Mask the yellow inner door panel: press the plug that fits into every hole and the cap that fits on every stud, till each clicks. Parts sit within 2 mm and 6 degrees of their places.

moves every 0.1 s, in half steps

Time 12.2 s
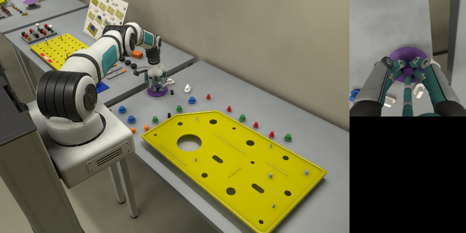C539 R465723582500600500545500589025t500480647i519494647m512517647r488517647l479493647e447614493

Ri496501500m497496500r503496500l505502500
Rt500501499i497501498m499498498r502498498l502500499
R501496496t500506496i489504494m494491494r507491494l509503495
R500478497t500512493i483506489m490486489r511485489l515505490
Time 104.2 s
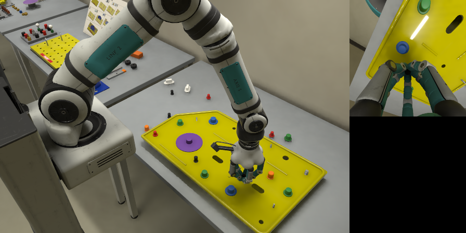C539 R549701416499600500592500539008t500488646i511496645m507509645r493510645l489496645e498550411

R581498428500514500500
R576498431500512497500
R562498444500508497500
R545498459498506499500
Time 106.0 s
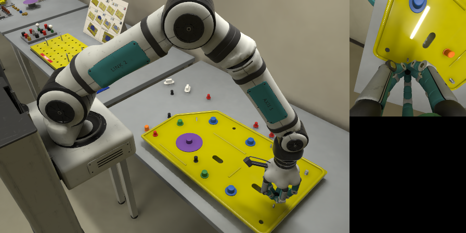C539 R568702399500600500596500529008t500488646i511496645m507509645r493510645l489496645e505560402

R498528499
R498528499t500514491i483507488r509484489l516505490
R497524500
R497520500
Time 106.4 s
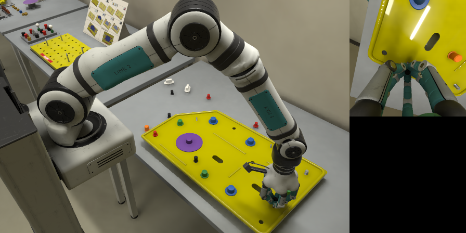C539 R568709399500600500596500529008t500488645i511496645m507509645r492509646l489496645e507564402

R497520500
R498520499
R498520499
R497518500
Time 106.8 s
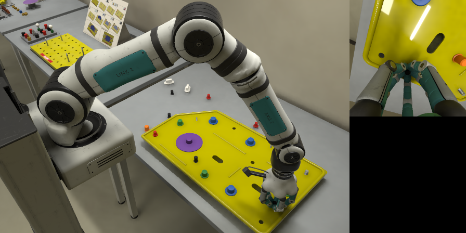C539 R568713399500600500596500529008t500488645i511496645m507509645r492509646l489496645e509568402

R497514500
R497516500
hold
Rt500513493i483506489m489485488r512485488l518506488
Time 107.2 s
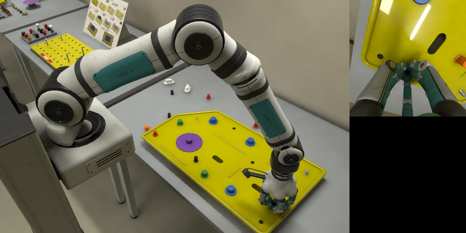C539 R568714399500600500596500529007t500488645i510496644m507509645r492509645l489496645e510569402

hold
R497514500
R497512500t500510494i487505492m492488491r509488491l514505491
R497508500t500504498i496502497m497496497r503496497l505502497
R497502500t500499500i501500500m500501500r499500500l499500500
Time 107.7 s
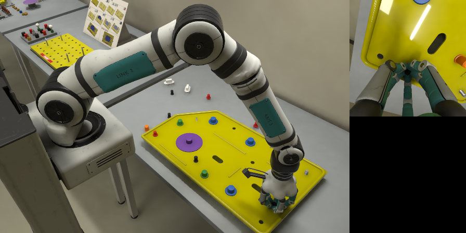C539 R568714399500600500596500529008t500487646i511495645m507510645r493510645l488496645e509569402

R497500500r499500500
R497496500i499500500m500499500l501500500
R497478500i499500500m500499500l501500500
R492460504t500499499i501500499m501501499r499501499l499500499
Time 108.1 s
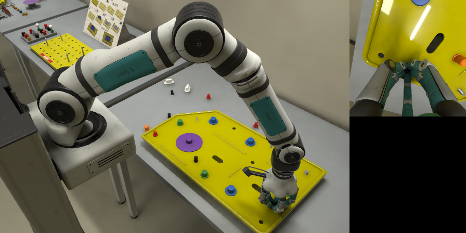C539 R568712399500600500596500529011t500486646i512495646m508511646r491511646l486495647e509567402

R470450527t500494499i506498499m504505499r497505499l495499499
R444452553t500491500i510498500m506508500r495508500l491497499
R427470568500498500500i508498502m505507502l492497501
R421490576t500496501i505499502r497504502
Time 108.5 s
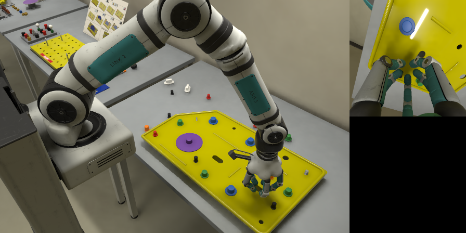C539 R556704411500600500595500530028t500477646i520493646m513517646r487518646l479493646e502556408

R420500578500498500500
R420500578500496500500
R419500577m501501500
R419500577502498501500
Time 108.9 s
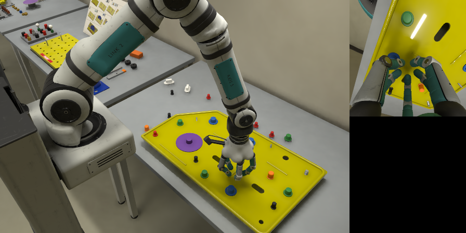C539 R539704428501600499595500531030t500476647i521493646m513519647r486519647l478493646e497550418

R421498576502498501500
R421498576502496501500
R420500575
R420500575502496501500
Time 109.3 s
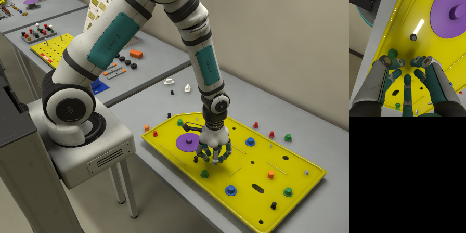C539 R522704445500600500594500533031t500476647i521493646m514519646r486519647l478493646e490546430

R421500576
R421500576502498501500
R420500575500496500500
R421498576
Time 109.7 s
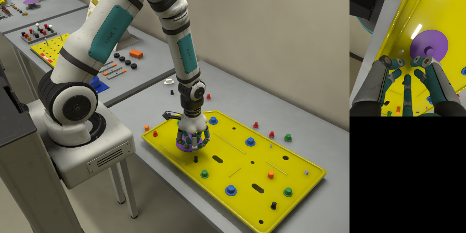C539 R504705462500600499593500536031t500476647i521493646m514519646r486519647l478493646e481545443

R421498576502498501500
R421500576502498501500
R421500576502496501500
R421500576
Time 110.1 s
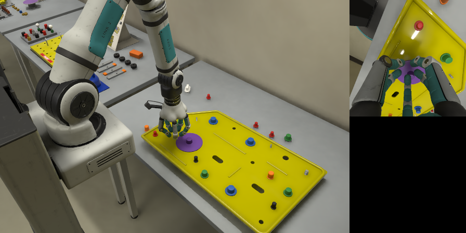C539 R487705479501600499593500538031t500476647i521493646m514519646r486519647l478493646e470545455

R421500576502498501500
R421500576502498501500
R423504575502496501500
R424508576
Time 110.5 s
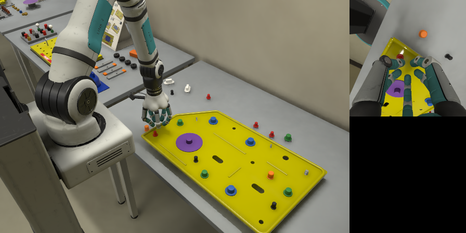C539 R470706496501600499592500540031t500476647i521493646m514519646r486519647l478493646e458546465

R428512571
R434514563502498501500
R452512544
R470508527
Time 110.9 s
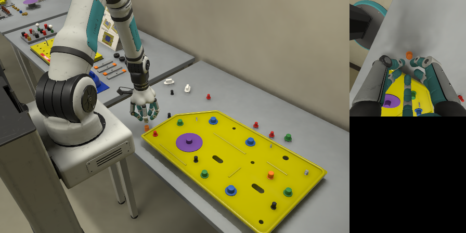C539 R458708508501600499591500541031t500476647i521493646m514519646r486519647l478493646e448551472

R486504512
hold
hold
hold
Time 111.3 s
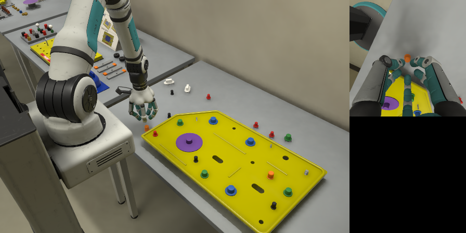C539 R457709510500600500591500541031t500476647i521493646m514519646r486519647l478493646e447552473

hold
hold
R502498494
hold
hold
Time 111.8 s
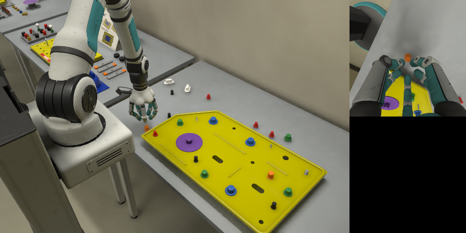C539 R457709509500600500591500541031t500476647i521493646m514519646r486519647l478493646e447551473

hold
R500516497
R500536497
R501554498
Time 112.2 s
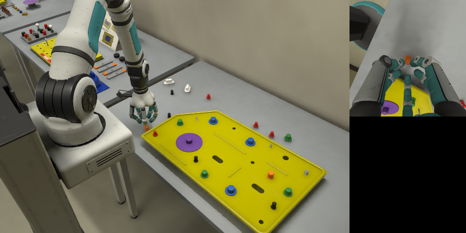C539 R457713509500600500591500541031t500476647i521493646m514519646r486519647l478493646e448555476

R501560498t500502500i499501501m499499500r502498500l501501501
R501550496t500505500i496502501m497496500r504496500l504502501
R500530497t500505500r504495500
R500512497t500505500i494502499m497496500r504495499l506502499
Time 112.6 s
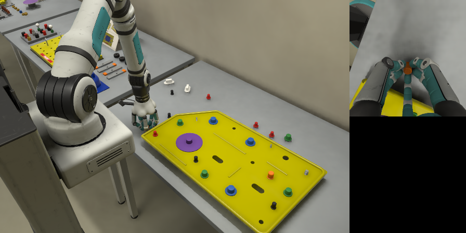C539 R457724509500600499591500541023t500481647i519494647m512516647r489516647l480494647e450563481

R500502497t500505500i495502499m497496500l506502499
Rt500502499i496501498m498498498r502497498l504501498
Rt500507496i489503494m494492494r506491494l510503494
R500494497t500512493i482506489m490486489r511484489l518505489
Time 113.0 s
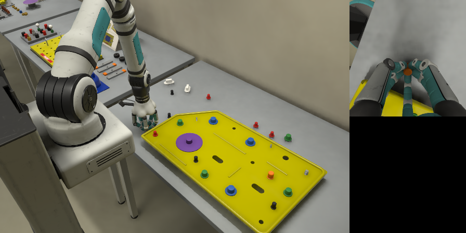C539 R457724509500600500591500541014t500485646i515496646m509513645r492512645l485495645e450564481

R500478497t500515491i478507486m488483487r513482486l521507486
R500456497r513482486
R504428495i478506485m488484488
R513410490
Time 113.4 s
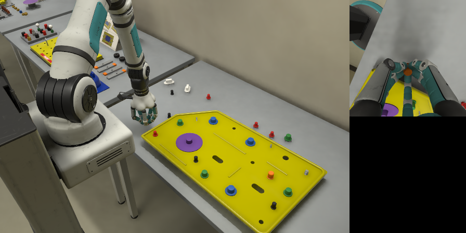C539 R457716509500600500591500541013t500485645i514496646m509512645r492511645l486495645e449556477

R538414479
R563434465
R580462455
R590482452
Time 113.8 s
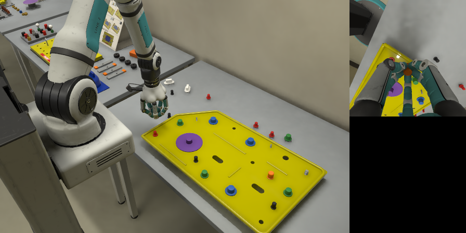C539 R472701501500600500591500541013t500485645i514496645m509512645r492511645l486495645e454545465

R592494449l519509486
R594498447
R594500447
R594498447
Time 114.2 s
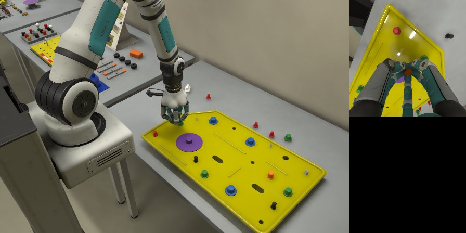C539 R490701492500600500591500541013t500486645i514496645m509512645r492511645l486495645e466545458

R594498447
R594498447
R592500449
R594500450
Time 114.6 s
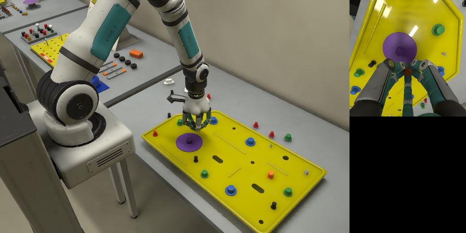C539 R513701480500600500591500541013t500486645i514496645m509512645r492511645l486496645e478547450

R595498449
R594498447
R591500448
R592498449
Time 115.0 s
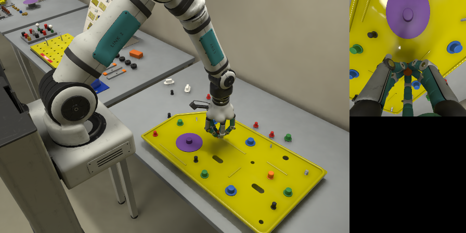C539 R534701469500600500591500541013t500486645i514496645m509512645r492511645l486496645e488550442

R592498449i478506485m488485489l519508487
R595498449
R594500447
R592500449
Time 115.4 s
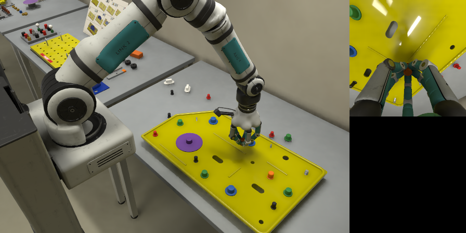C539 R552701459500600500591500541013t500486645i514496645m509512645r492511645l486496645e497556435

R591498451
R592498449
R592498449
R592500449
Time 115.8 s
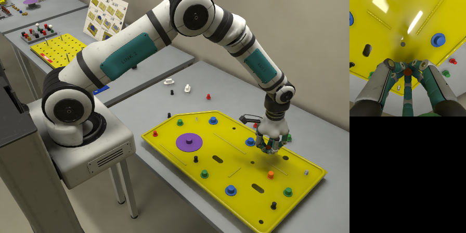C539 R575701447500600500591500541013t500486645i514496645m509512645r492511645l486496645e505565428

R592498449
R591498451
R589498454
R583500455
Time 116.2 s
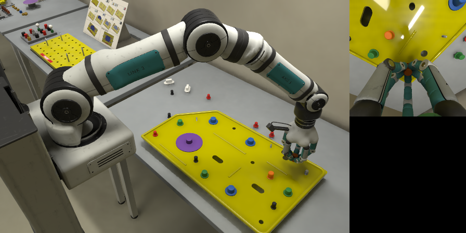C539 R595701436500600500591500541013t500486645i514496645m509512645r492511645l486496645e512578422

R567498463
R547498473
R524498488i477505485r512481486
R506498495
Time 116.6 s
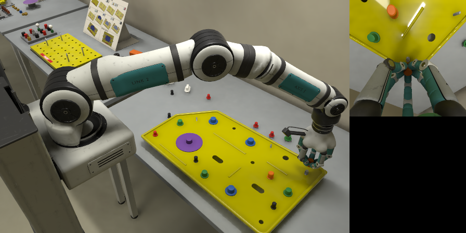C539 R605701432500600500591500541013t500486645i514496646m509512645r492511645l486495645e516590419

hold
hold
hold
hold
R496498502
